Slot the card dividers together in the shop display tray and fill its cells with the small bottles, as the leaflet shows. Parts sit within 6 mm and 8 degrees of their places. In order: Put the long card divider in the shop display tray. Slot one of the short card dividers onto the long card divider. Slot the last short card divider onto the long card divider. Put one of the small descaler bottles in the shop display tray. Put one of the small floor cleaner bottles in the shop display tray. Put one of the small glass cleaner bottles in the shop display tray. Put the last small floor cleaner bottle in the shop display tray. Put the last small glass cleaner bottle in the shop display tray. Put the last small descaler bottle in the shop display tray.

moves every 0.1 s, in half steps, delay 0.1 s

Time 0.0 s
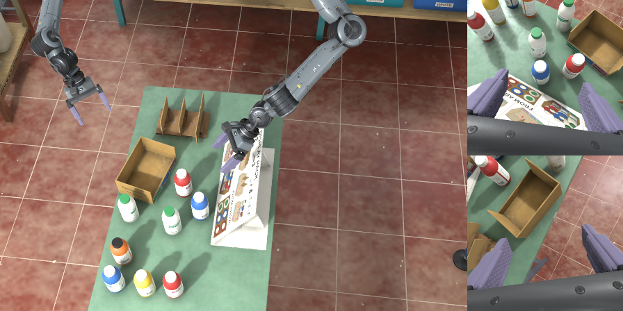C557 R376896547533586462413513453094e348821645 L482890498439575475475512596094e579814562

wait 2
R507504500502502499500
R516508499503502498500
R526514500505504497500
R535518500505506497500e506510491
R549524500507508496500e507512489
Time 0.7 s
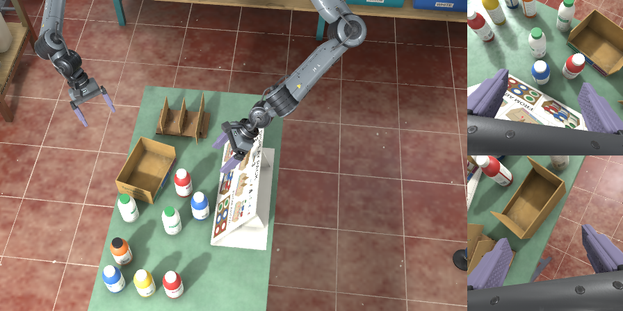C557 R379897546534587464412515455094e349823644 L482890498439575475475512596094e579814562

R558526499510510494500e513516483
R569528502511510491500e516520481
R579528503512512493500e519522477
R589530507515512493500e521524473
R596528507515512493500e523524469
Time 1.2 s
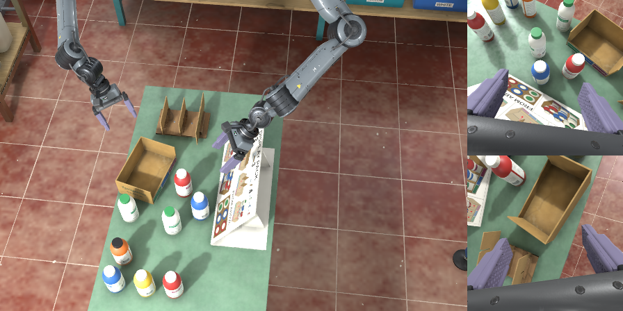C557 R397905547536588469409524465094e353827639 L482890498439575475475512596094e579814562

R603528512515512493500e524526466
R610526515516512495500e527526464
R613522520515512498500e529524459
R615516523513512499500e529522456
R615514530513510499500e531522455
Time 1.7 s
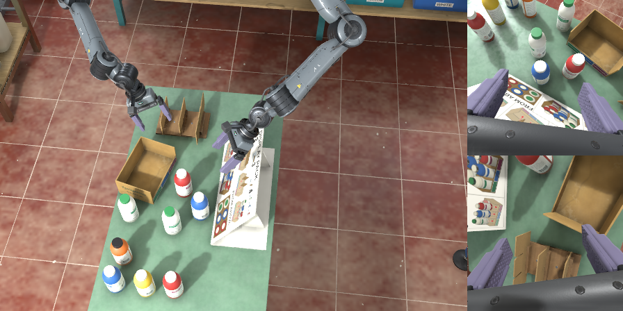C557 R426912550537590477407533480094e360834630 L482889498439575475475512596094e579814562

R611512535513510502500e533518451
R604510539512510504500e533516447
R597506544510510505500e533514447
R588504547508510509500e535510446
R576504552505508511500e534506444
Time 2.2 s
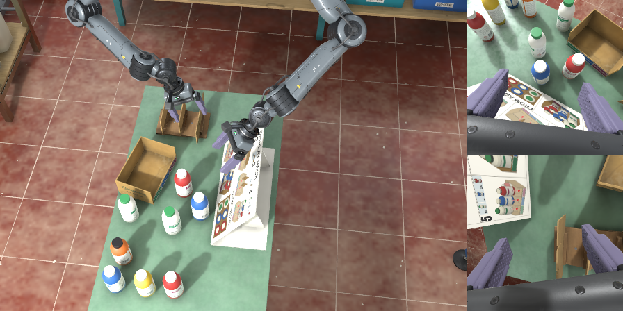C557 R456915561532593484405532494094e369840616 L482890498439575475475512596094e579814562

R563506553503508512500e532504445
R549506552500508512500e531502448
R538506550497508514500e530498449
R524508546495508515500e530494449
R512508542492506514500e526492451
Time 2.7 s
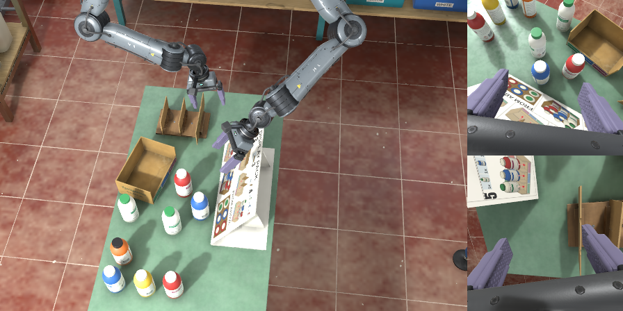C557 R472917576518597482402519503094e378840601 L482890498439575475475512596094e579814562

R499510536490506513500e524492455
R489510532487506513500e523490458
R482510525487506513500e522488463
R478510518486506511500e521488466
R475508513487506510500e518490468
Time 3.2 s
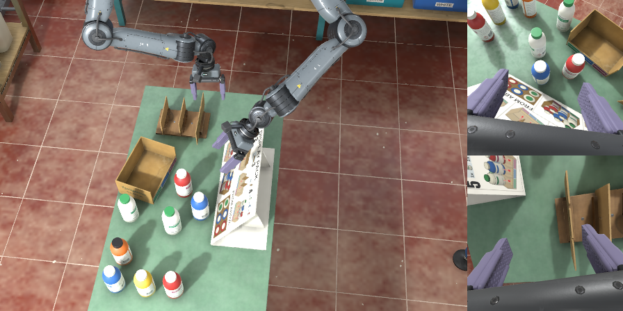C557 R470920585504595470401507508094e385837588 L482889498439575475475512596094e579814562

R472508508486504508500e515490474
R474506504486502508500e511490477
R473504502488504507500e512490481
R478502499490502504500e508492483
R480504498492502502500e506494487
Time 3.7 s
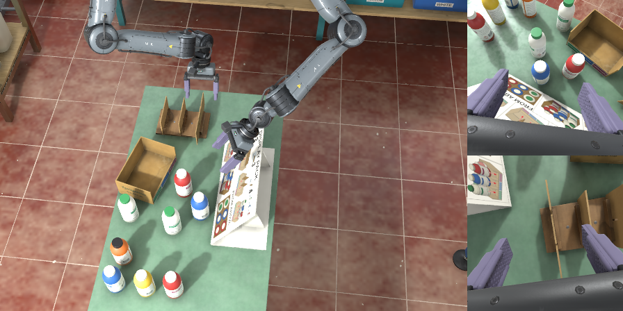C557 R464921586497591459401501511094e389834581 L482890498439575475475512596094e579814562

R485502498495502503500e505496492
R493500500497500502500e503498498
Re502500499
hold
hold
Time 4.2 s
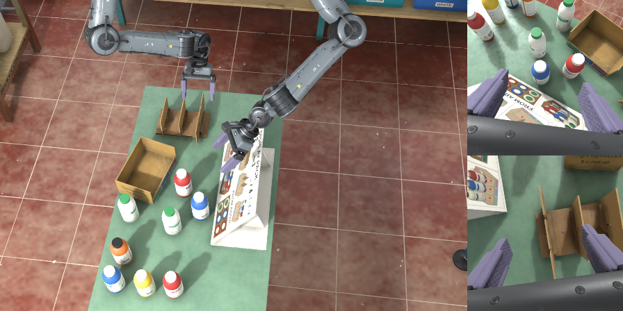C557 R460922586495589455401500512094e390833578 L482890498439575475475512596094e579814562

R498520489500500500460
R497540480500500500460
R499552484500500500460
R500558496500500500460
R499562503500500500460
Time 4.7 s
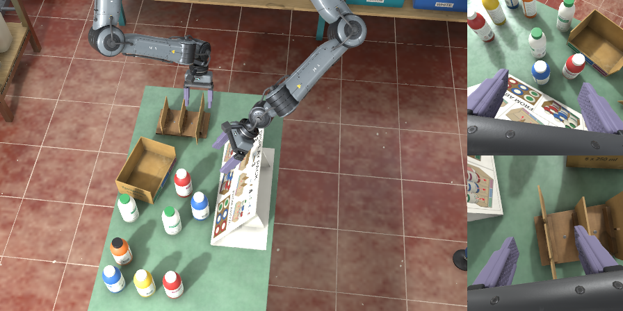C557 R460931583495589455401500512069e394833576 L482890498439575475475512596094e579814562

R501558502500500500467
R500544500
R500526500
R500512500
R500504500
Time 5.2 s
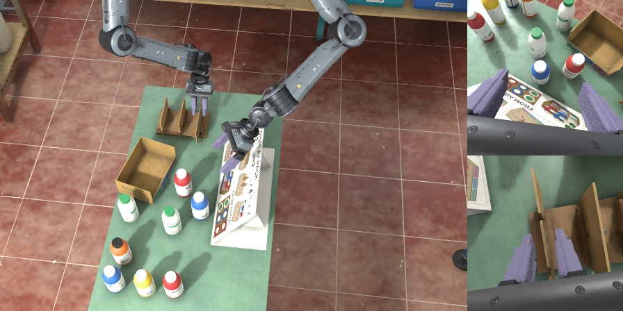C557 R460943583495589454401500512028e403835577 L482890498439575475475512596094e579814562

hold
hold
R500500500500500500472
hold
hold
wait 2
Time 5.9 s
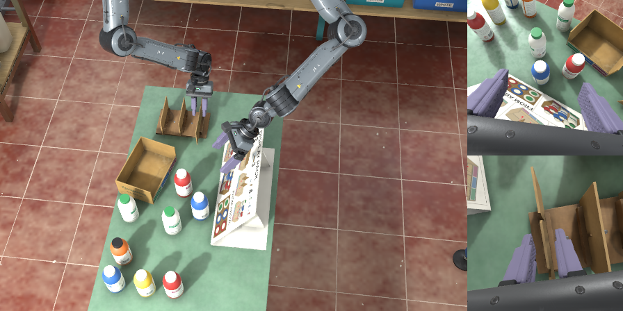C557 R460943583495589455401500512023e403835578 L482890498439575475475512596094e579814562

hold
hold
hold
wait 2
R500476500 L511478498493500500500
R499450498 L520452495486500499500
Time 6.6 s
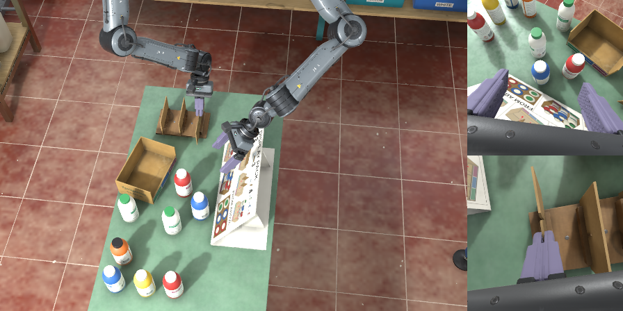C557 R460943583495589455401500512002e403835578 L482889498439575474475512596094e579814562

R492432491500502500500 L532428492479500501500
R482426478501504502500 L539410490475502501500
R466434460500508500500 L541402491473502502500
R452444440500510500500 L540400489472500503500
R441454426500510500500 L539402490473500505500
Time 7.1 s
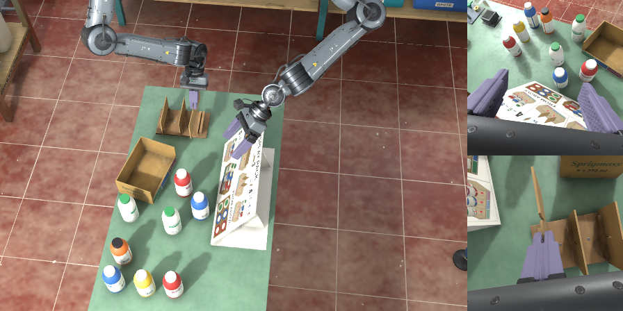C557 R455925577493589456401500516002e389831576 L492866496438567459475533591094e592804568

R436462422498510501500 L539406490475500506500
R435470420498508501500 L530426491480500505500
R433474421500510500500 L518450496487500506500
R430476421500510500500 L508474498
R432476420500510500500 L503494498498500501500
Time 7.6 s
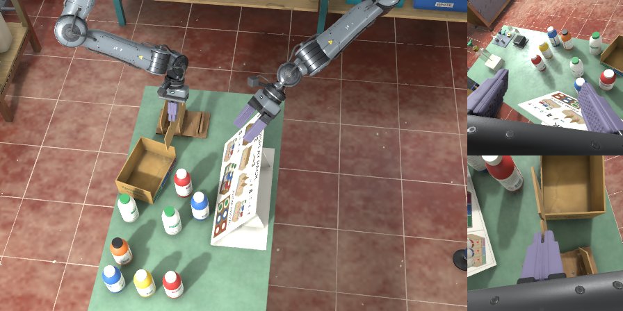C557 R439916557489589456403500524002e369822577 L500847494436556448473548584094e603793577

R434476419500510500500
R433478421500510500500
R434478423498510501500
R439478427500508500500 L500500500
R453484442500506500500
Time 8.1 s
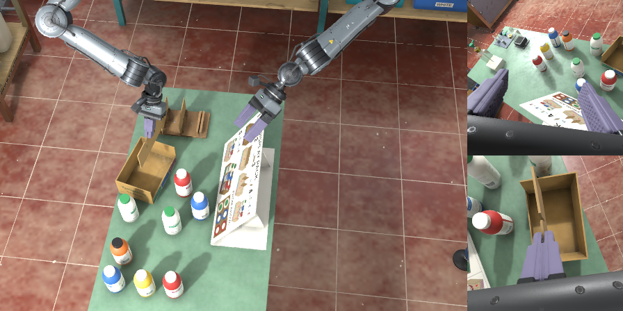C557 R419909533485589457406500534002e358814578 L500846494436555447473548583094e603792577

R467490462500506500500
R484494482
hold
hold
hold
hold
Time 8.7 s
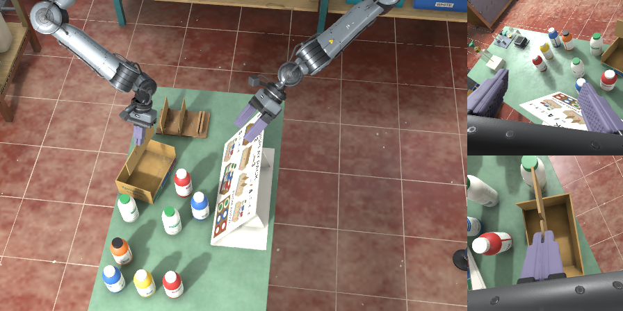C557 R413907526483589458407500537002e355811578 L500846494436555447473548583094e603792577

R500502500
R500512500e501512502 L500510500e500508500
R500526500e499528503 L500526500e500526500
R500540500e500540500 L499542503e500540500
R500546500e500544500 L500546500e500544500
R500542500e500542500 L500542500e500542500
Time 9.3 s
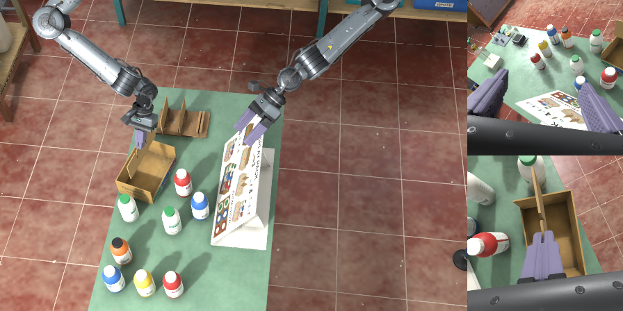C557 R413914526483589458407500537002e355816578 L500853494436555447473548583094e603797577

R500530500e498536501 L500530500e500534500
R498514501 L500516500
R500504500
hold
hold
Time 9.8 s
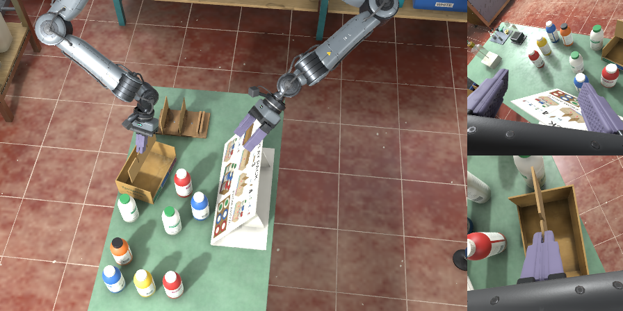C557 R413919526483589458407500537002e355823578 L500858494436555447473548583094e603804577

hold
R499508498506500499500
R498516497510500496500
R499518498508500498500
R500518500
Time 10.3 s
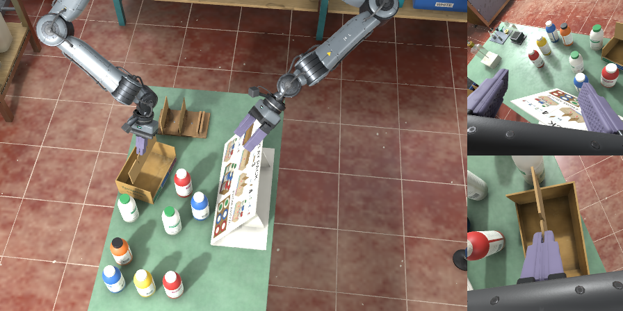C557 R412921526485591462407500537002e356824578 L500858494436555447473548583094e603804577

R501512497
R499508494
R500512496496500500500
R501522502494500501500
R501538506492500502500
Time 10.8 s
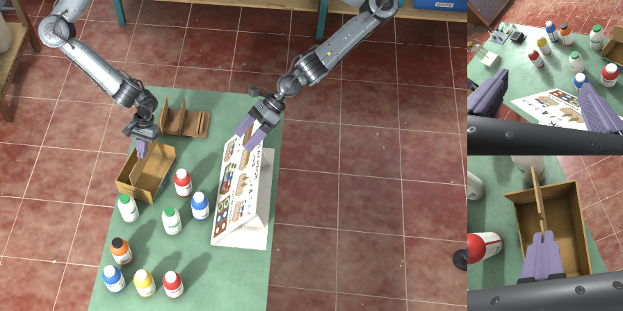C557 R412925525485591462407500537002e357825577 L500858494436555447473548583094e603804577

R501550506492500502500
R501556506
R501556502
R500548500
R500538500
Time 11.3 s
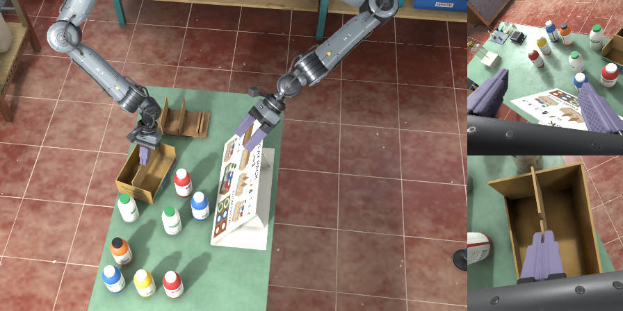C557 R413938526483589458407500537002e362829577 L500858494436555447473548583094e603804577

R500526500
R500516500
R500506500
R500502500
hold
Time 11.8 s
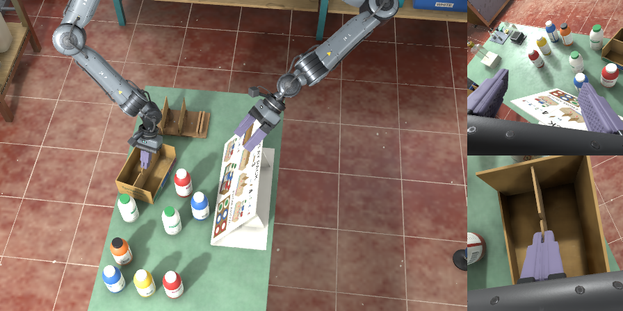C557 R413945526483589457407500537002e366831576 L500858494436555447473548583094e603804577

hold
R500500500500500500510
R500500500500500500506
hold
hold
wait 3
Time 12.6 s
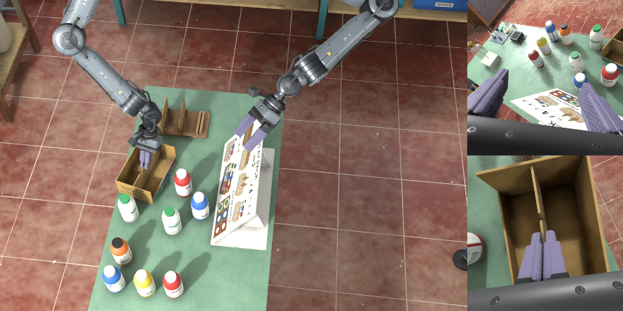C557 R413945526483589457407500537006e365831576 L500858494436555447473548583094e603804577

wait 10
R500500500500500500522
hold
hold
hold
hold
hold
hold
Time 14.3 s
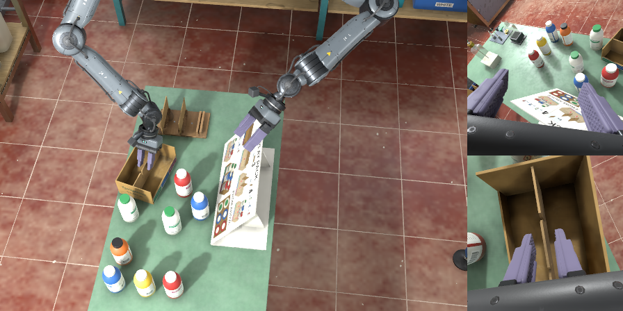C557 R413945526483589457407500537028e365831576 L500858494436555447473548583094e603804577

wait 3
R500484500
R500464500
R499450498
R498446501
R500464500
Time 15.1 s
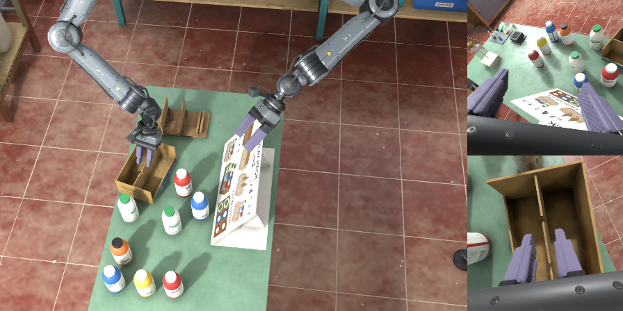C557 R413938526483589457407500537028e362829577 L500858494435555447473548583094e603804577

hold
hold
hold
B499500501
R500500500 B491496508
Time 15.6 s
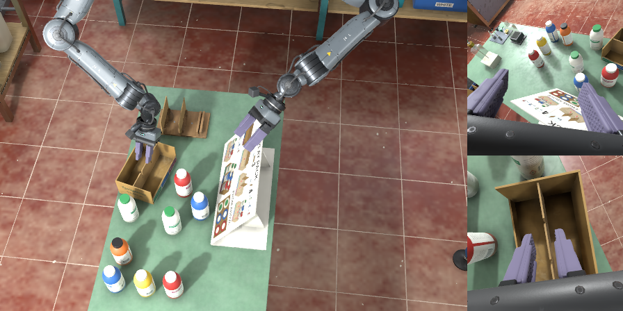C557 R413933526483589457407500537028e360827577 L500858494436555447473548583094e603804577

B478489522
B465483534
B458480540
B460480538
B470485530
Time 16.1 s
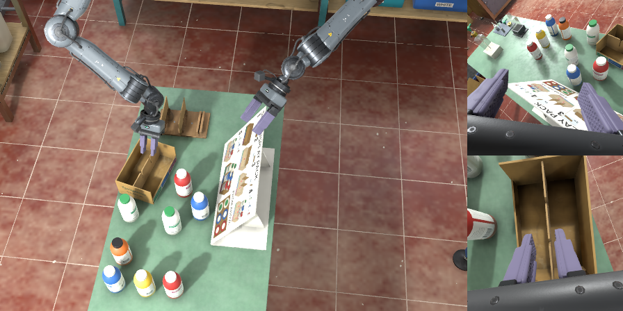C557 R417933535487589456404500528028e360827582 L507859512441555442466548581094e602804603

B485493515
hold
hold
hold
hold
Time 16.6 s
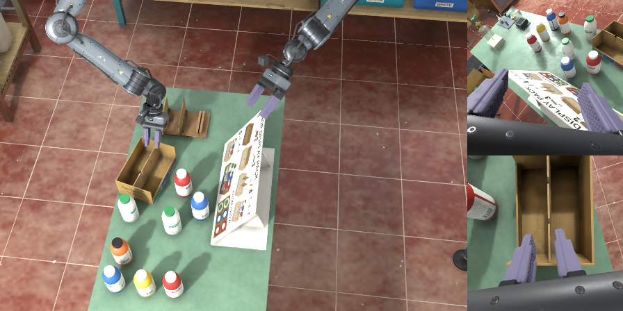C557 R420933541490589455403500523028e359827584 L511858522444555438461548578094e600804619

hold
hold
R503498524502498499500
R507494550
R508492575504496500500
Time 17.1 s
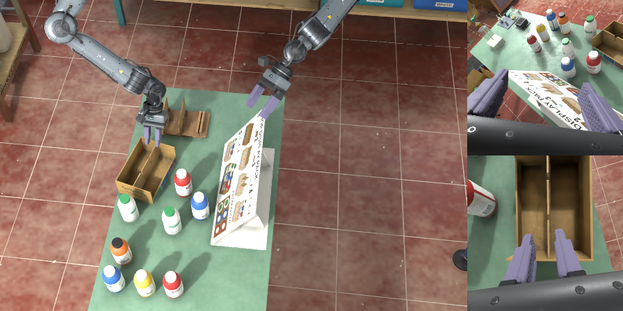C557 R420933544490589456402500522028e359827584 L511858522444555438461548578094e601804619

R513490590506494499500
R512490600506494499500
R514490604506494499500
R513490602509494499500
R513490602509494499500
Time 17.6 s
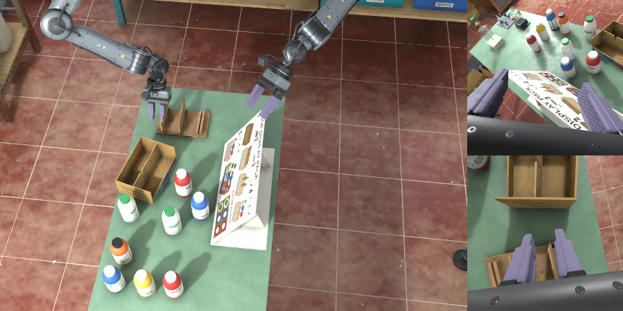C557 R423930571494592461401500517028e354828590 L511858522444555438461548579094e601804619

R512490600506494499500
R513490593504494500500
R511492571504496500500
R507496550504498500500
R501498525
